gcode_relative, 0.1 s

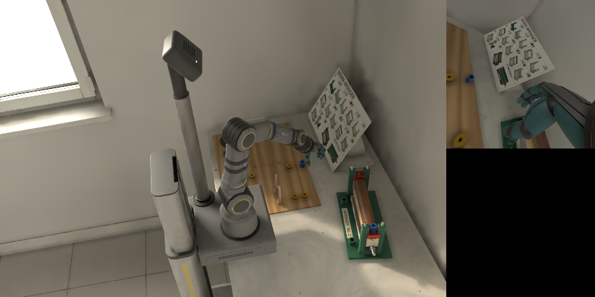R 399 219 949, 3 -5 -100, 85 53 0, 47, tips 13 9 105, 17 69 105, 3 70 106. Base. Camera 13 -1085 2283, 2 74 -67, 98 -13 -12

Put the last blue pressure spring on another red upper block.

G91 G1 X-0.8 Y22.8 Z-15.9 A-0.6 B-0.7 C7.0 S47.0
